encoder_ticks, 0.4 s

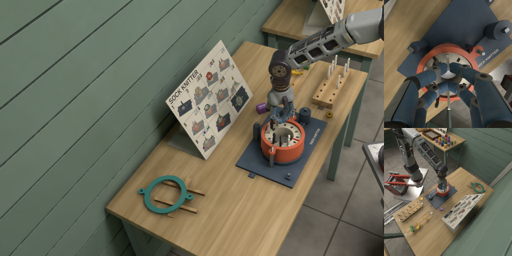R joints 23 14 114 0 53 148, 728 -182 161, -2 0 -100, -99 -16 2, 0, tips 19 -7 146, 18 9 146, -18 4 145, -18 -5 145. Torso joints 312. Camera 1029 940 1335, 2 -69 -72, -99 8 -10
2314,2208,3349,2042,2651,3731,0,19,-7,146,18,9,146,-18,4,145,-18,-5,145,312

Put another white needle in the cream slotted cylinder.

2314,2219,3360,2042,2628,3731,0,19,-7,146,18,9,146,-18,4,145,-18,-5,145,312
